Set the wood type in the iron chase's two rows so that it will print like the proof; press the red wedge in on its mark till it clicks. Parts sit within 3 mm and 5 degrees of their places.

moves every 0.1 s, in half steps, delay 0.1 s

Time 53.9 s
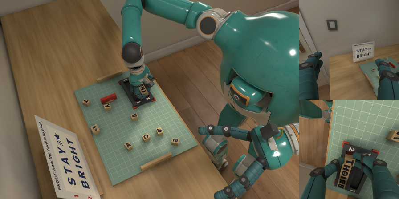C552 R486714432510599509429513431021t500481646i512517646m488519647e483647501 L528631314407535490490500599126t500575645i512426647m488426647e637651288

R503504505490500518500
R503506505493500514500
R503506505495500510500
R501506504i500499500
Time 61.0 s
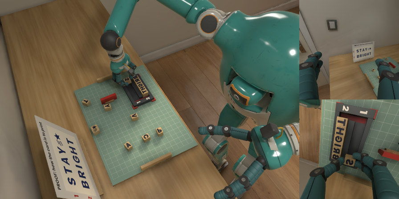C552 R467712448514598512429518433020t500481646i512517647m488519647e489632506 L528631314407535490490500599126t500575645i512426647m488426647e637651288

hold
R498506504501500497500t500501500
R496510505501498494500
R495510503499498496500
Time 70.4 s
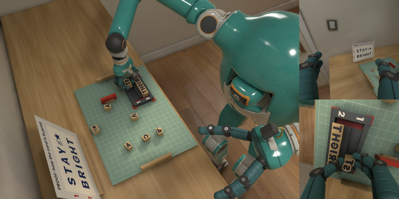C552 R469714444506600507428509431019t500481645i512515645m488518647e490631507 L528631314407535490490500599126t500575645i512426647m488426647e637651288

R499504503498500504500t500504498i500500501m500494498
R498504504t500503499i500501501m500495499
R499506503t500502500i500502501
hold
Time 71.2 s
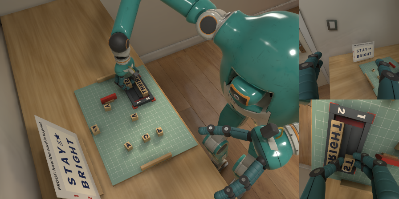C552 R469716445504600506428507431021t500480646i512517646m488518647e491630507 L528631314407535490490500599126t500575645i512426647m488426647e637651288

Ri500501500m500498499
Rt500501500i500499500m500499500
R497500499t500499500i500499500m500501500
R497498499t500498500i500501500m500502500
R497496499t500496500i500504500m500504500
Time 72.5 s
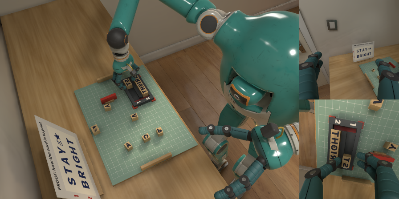C552 R469708437504600506418507443039t500471646i512526646m488527647e487634504 L528631314407535490490500599126t500575645i512426647m488426647e637651288

R505500380501562502500
R506500374501566502500
R508500373501570504500
R509502370499570506500
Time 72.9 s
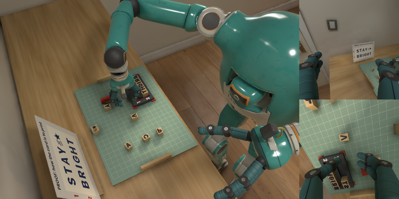C552 R469708409504600505401505489039t500471646i512527646m488527647e473652481 L528631314407535490489500599126t500575645i512426647m488426647e637651288

R507500371499570506500
R508502373498568504500
R507506383498562504500
R507512400498554504500
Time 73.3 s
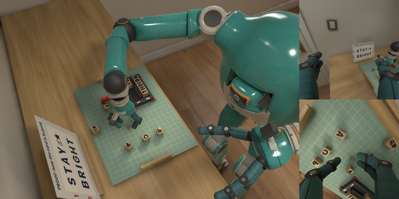C552 R471709382502600503408501538039t500471646i512527646m488527647e470660455 L528631314407535490489500599126t500575645i512426647m488426647e637651288

R503516431498538504500
R500518460498522504500
R501512483498510504500
R499504496498504501500
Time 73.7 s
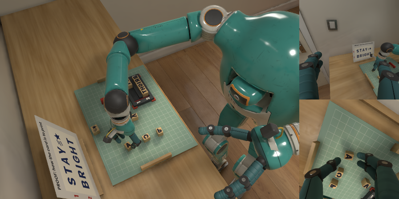C552 R471712371500600502417499555039t500471646i512527646m488527647e471662445 L528631314407535490490500599126t500575645i512426647m488426647e637651288

hold
hold
hold
R501512502t500506500i500496501m500494500
R501526502
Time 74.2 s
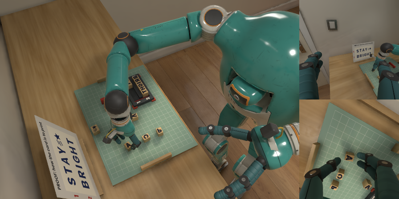C552 R471712371500600501417499556038t500471646i512526646m488527647e471663445 L528631314407535490490500599126t500575645i512426647m488426647e637651288

R500528500t500506500i500495500m500494500
R500522500t500506500i500494500m500495500
R500514500t500504499i500497499m500497499
Rt500508497i500493498m500493498
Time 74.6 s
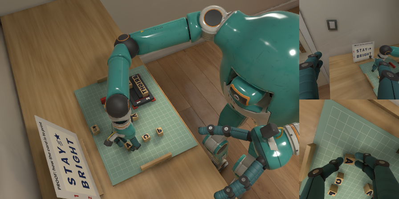C552 R471717371500600501417499556024t500479646i512520647m488520647e472665446 L528631314407535490490500599126t500575645i512426647m488426647e637651288

R498502501t500503499i500498499m500497499
R498500501t500507498i500495499m500493498
R500490500t500512496i500493498m500489497
R499476503t500513495i500492497m500488496e497482502
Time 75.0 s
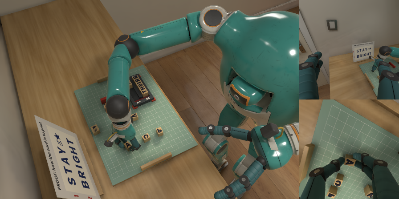C552 R471718371500600501417499556018t500482645i512516645m488519647e472665446 L528631314407535490490500599126t500575645i512426647m488426647e637651288

R500462514500492500500t500510496i500495498m500488496e494474513
R500456533502480499500t500507498i500500501m500490497
R501462564504462495500t500505499i500503502m500492498
R500472591505448492500t500503499m500493498
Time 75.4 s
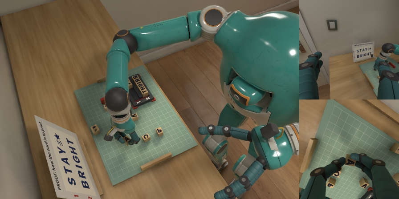C552 R471709377500600502412499547015t500484645i512511644m488520647e470660452 L528631314407535490490500599126t500575645i512426647m488426647e637651288

R500486610503438491500t500502499i500503501m500494498
R500496617503432491500t500501500i500503501
R500500617502432489500t500501500i500503501m500495499
R499500615501432487500t500501500m500496499
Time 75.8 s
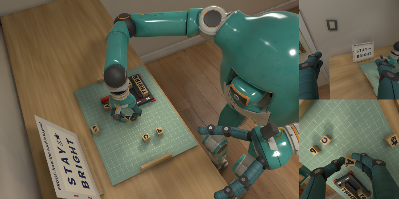C552 R471707401505600506400505501018t500482645i512515646m488520647e472655475 L528631314407535490490500599126t500575645i512426647m488426647e637651288

R498500618500432488500t500501500i500502500
R499500615500432488500i500502500m500497499e539440596
R499500605500438488500
R500500591500446488500t500501499
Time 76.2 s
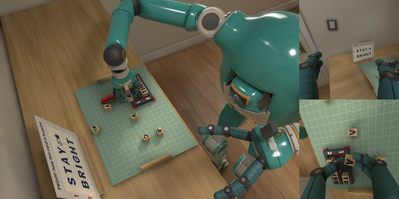C552 R472707427511599510413514453020t500481646i512517646m488520647e480643497 L528631314407535490490500599126t500575645i512426647m488426647e637651288

R498508563499462491500
R499518539499478496500
R499524517501490497500t500504499i500498500m500496499
R501522504t500507498i500496499m500493498
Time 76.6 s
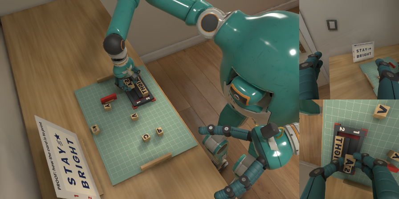C552 R472710439514598512428518433021t500481645i512518646m488519647e485637502 L528631314407535490490500599126t500575645i512426647m488426647e637651288

R499514498t500508498i500495499m500492498
Rt500506498i500497499
R500500500t500504499i500499500m500494499
Rt500502499i500502500m500494498
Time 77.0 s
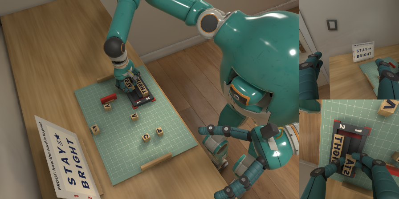C552 R472712439514598512428519433017t500483645i512514645m488520647e484638502 L528631314407535490490500599126t500575645i512426647m488426647e637651288

Rt500501500m500495499
Rt500501500i500503501
Rt500501500m500496499
hold
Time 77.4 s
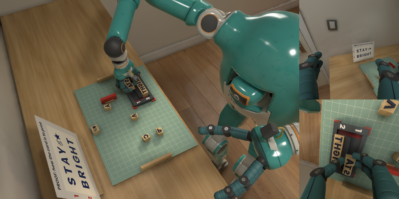C552 R472712439514598512428519433019t500481646i512516646m488519647e484638502 L528631314407535490490500599126t500575645i512426647m488426647e637651288

Ri500501500m500497499
R498506504498498501500t500501499i500501500
R497510507497498502500
R498510504i500501500
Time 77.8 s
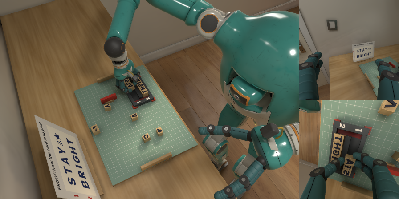C552 R471713440513598511429517432021t500481646i512517646m488519647e485638503 L528631314407535490490500599126t500575645i512426647m488426647e637651288

R498506501t500502500
R496504498t500505499i500498500m500495499
R496502498498500504500t500506498i500497499m500494498
R500502500495500510500m500495498
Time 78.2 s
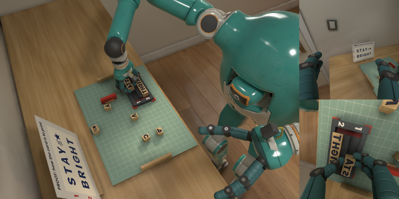C552 R471714440512599510429516432019t500482645i512516646m488519647e485638503 L528631314407535490490500599126t500575645i512426647m488426647e637651288

R502502503491500515500t500503499i500499500
R503504505493500514500t500502500i500501501m500496499
R501504504497500509500
R499506503t500502499i500501500m500497499
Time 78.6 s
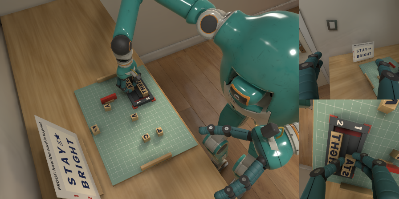C552 R471715440503600506428506431020t500481646i512516646m488519647e488633506 L528631314407535490490500599126t500575645i512426647m488426647e637651288

R499506506t500502499i500501500
hold
R498502501t500501500i500501500
R500502500t500502500
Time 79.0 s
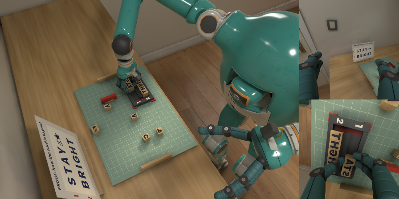C552 R471716441503600506428506431020t500481646i512517646m488519647e489633506 L528631314407535490490500599126t500575645i512426647m488426647e637651288

R500502500
Rt500503499
Rt500502499
Rm500498500
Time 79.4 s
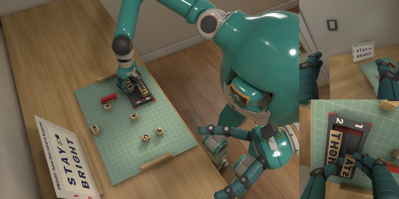C552 R471716441503600506428506431020t500481646i512517646m488519647e489633506 L528631314407535490490500599126t500575645i512426647m488426647e637651288

Rt500501500m500499500
R499500498t500499500i500501500m500501500
R497498499t500498500i500502500m500502500
R497496499t500496500i500504500m500504500
